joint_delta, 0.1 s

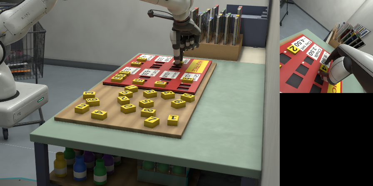R joints -21 43 60 18 77 -102, 683 385 907, 1 3 -100, 4 100 3, 21, tips 21 37 176, 21 97 178, 9 63 98, -14 59 87, -31 57 79. Torso joints 396. Base. Camera 949 -1244 1319, -24 91 -33, 96 26 2

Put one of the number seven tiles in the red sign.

R500499495496506502499t500500500i500499500m500500502r500500503l500500502 B500500500
